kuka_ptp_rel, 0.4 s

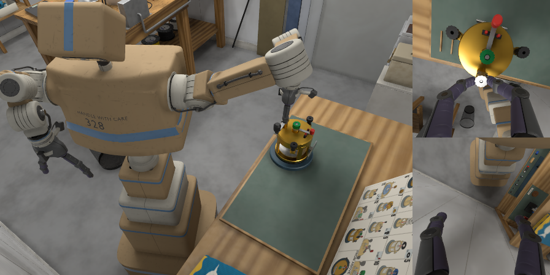R joints 134 13 -95 121 -70 38 114, 265 -101 286, 0 0 -100, 0 100 0, 126, tips 0 -74 146, 0 74 147. L joints -28 128 -137 123 66 23 -113, -107 561 205, 0 0 -100, 99 -14 0, 17, tips 0 17 145, 0 -16 145. Torso joints 485. Base. Camera 726 461 999, -66 -16 -74, -15 98 -8

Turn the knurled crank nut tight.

L: PTP_REL {A1 -0.29, A2 -0.13, A3 0.05, A4 0.02, A5 0.26, A6 -0.11, A7 -6.62}
L: GRIP(2.0)
